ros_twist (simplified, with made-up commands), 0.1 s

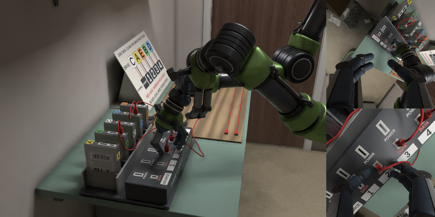R 563 51 91, 6 -19 -98, -66 -74 11, 45, tips 0 -30 145, 12 33 146, -12 29 147. L 465 222 324, 27 -27 -93, 52 -77 37, 31, tips 0 25 146, 12 -24 147, -12 -24 147. Base. Camera 315 998 690, 24 -87 -43, -96 -26 -2

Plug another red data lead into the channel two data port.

right_twist: {linear: {x: -0.001, y: 0.000, z: 0.053}, angular: {x: 0.00, y: 0.00, z: 0.00}}
right_gripper: {position: 0.052}
right_thumb: {thumb_x: 0.000, thumb_y: 0.000, thumb_z: 0.000}
right_index: {index_x: 0.000, index_y: 0.000, index_z: 0.000}
right_middle: {middle_x: 0.000, middle_y: 0.000, middle_z: 0.000}
left_twist: {linear: {x: 0.004, y: -0.001, z: -0.001}, angular: {x: 0.00, y: 0.00, z: 0.00}}
left_gripper: {position: 0.031}
left_thumb: {thumb_x: 0.000, thumb_y: 0.000, thumb_z: 0.000}
left_index: {index_x: 0.000, index_y: 0.000, index_z: 0.000}
left_middle: {middle_x: 0.000, middle_y: 0.000, middle_z: 0.000}
cmd_vel: {linear: {x: 0.000, y: 0.000}, angular: {z: 0.00}}
